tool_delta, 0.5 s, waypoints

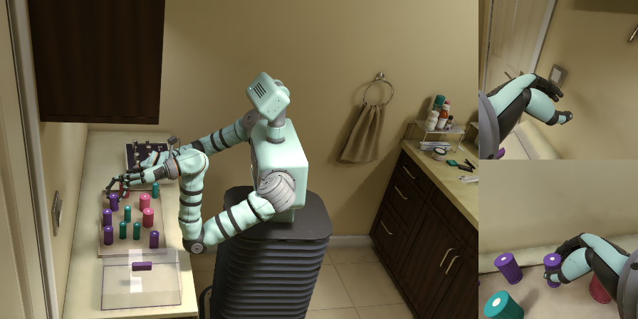R -319 1102 1369, -22 67 -70, -95 0 30, 28, tips 13 18 105, 18 59 106, 3 58 106. L -220 801 1105, -92 33 21, 26 10 96, 31, tips 13 -17 104, 18 -61 105, 4 -61 105. Base. Camera 2013, 8 53 84, 99 -14 0

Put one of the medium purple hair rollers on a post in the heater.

R525500469501501499483t501511497i500491498m500494498 L500500500500500500499t500500500i500500500m500499500 B499501500
